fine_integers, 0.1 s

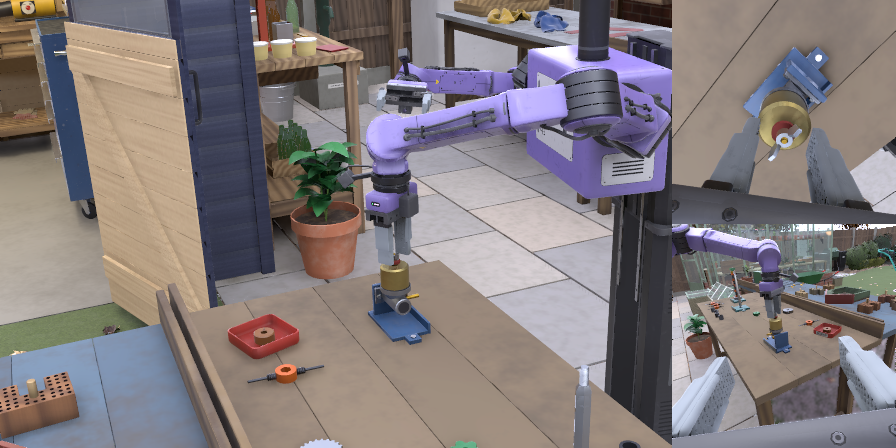R 397 -253 1060, 33 94 -7, 94 -33 11, 94. L 536 277 926, 0 0 -100, -73 -68 0, 43. Camera 822 1690 1543, -12 -93 -36, -99 15 -6
39695,-25274,105964,-14759,-11695,-14885,9400,53645,27666,92551,-28788,12576,64,4313

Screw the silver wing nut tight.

39682,-25264,105970,-14759,-11696,-14885,9400,53660,27661,92551,-31279,3055,63,4313
